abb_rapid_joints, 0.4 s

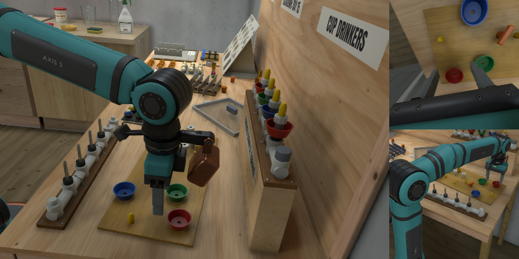R joints 15 2 100 0 78 -14, 657 -157 74, -1 0 -100, 1 100 0, 67. Camera 729 -625 496, -3 88 -48, 100 6 6
MoveAbsJ [14.8,2.3,99.9,0.0,78.0,-14.0], vmax, fine, tool0;
g_MoveTo 67.2;

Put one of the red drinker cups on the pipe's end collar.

MoveAbsJ [14.7,6.0,96.1,0.1,77.8,-13.9], vmax, fine, tool0;
